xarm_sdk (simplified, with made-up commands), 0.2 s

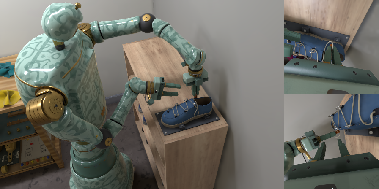R 504 116 136, 96 16 -24, -22 -10 -97, 39. L 596 130 107, 6 -9 -99, 91 41 2, 5. Base. Camera 533 -793 1016, -16 69 -70, 99 13 -9
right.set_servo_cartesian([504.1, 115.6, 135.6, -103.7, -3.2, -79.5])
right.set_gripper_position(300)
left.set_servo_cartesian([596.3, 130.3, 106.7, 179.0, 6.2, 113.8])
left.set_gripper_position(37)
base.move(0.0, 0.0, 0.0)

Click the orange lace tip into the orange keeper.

right.set_servo_cartesian([504.6, 115.7, 135.1, -103.8, -3.2, -79.5])
left.set_servo_cartesian([595.8, 130.0, 95.2, 179.4, 5.8, 113.8])
left.set_gripper_position(0)
base.move(0.1, 0.0, 0.0)
